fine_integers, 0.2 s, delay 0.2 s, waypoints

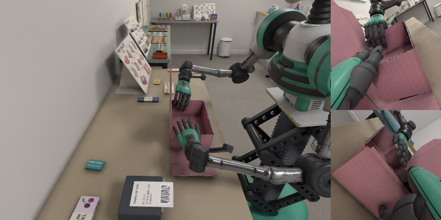R 466 -113 41, 23 31 -92, -10 95 29, 8, tips 14 39 121, 20 62 124, 3 62 125, -12 63 121, -28 65 109. L 438 115 13, -5 -49 -87, -21 86 -47, 28, tips 50 -105 74, 27 -143 97, 4 -153 102, -18 -145 98, -40 -120 89. Base. Camera 530 701 560, 2 -84 -55, -100 -2 0
46612,-11311,4129,-992,28560,4481,781,1438,3934,12120,2034,6237,12399,339,6195,12451,-1218,6271,12127,-2809,6473,10921,43838,11525,1259,2878,-29309,7520,2780,4995,-10531,7406,2681,-14307,9692,406,-15315,10179,-1779,-14494,9753,-3968,-12031,8854,0,0,0

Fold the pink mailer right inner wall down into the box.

46744,-11628,3567,-886,28506,4727,55,1806,5969,11177,2037,4907,11880,439,4887,11849,-1171,5803,11957,-2706,6288,10944,43614,11517,504,2955,-28946,7401,2815,5244,-10487,7415,2684,-14244,9756,399,-15297,10205,-1756,-14426,9831,-4082,-12209,8372,1,-21,-3
